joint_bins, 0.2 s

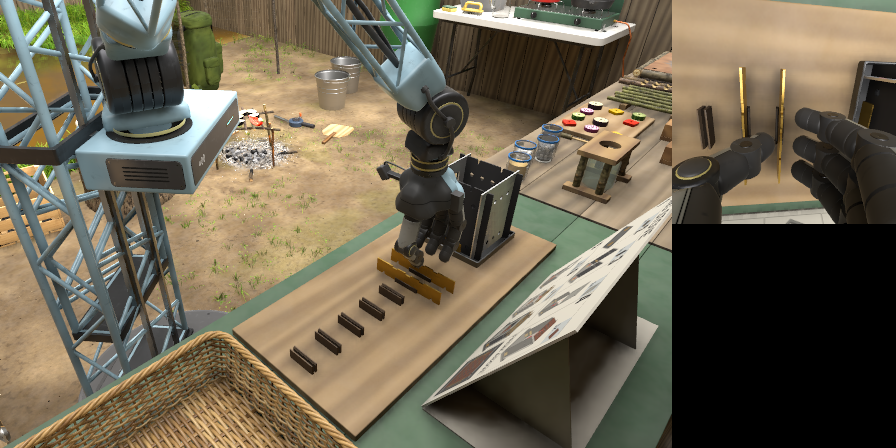R joints 57 44 50 122 -50 35 -23, 600 -138 75, 7 9 -99, 64 76 11, 18, tips 0 -22 176, 30 19 178, 0 19 178, -30 20 178. Torso joints 503. Camera 493 -876 610, -6 83 -55, 100 8 1

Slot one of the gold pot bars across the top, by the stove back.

125 130 124 128 125 125 130 16 128 132 128 128 124 128 128 125 128 128 123 128 128
